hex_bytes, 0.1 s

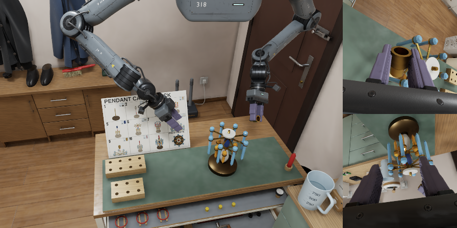R 37 717 837, 62 79 1, -2 0 100, 60. L 384 746 904, -9 69 -71, -83 -45 -33, 29. Base. Camera 1016, 1 63 78, 100 -2 0

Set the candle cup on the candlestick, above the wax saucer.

8008008008008008005CB8088E2814770929918C8C800800800
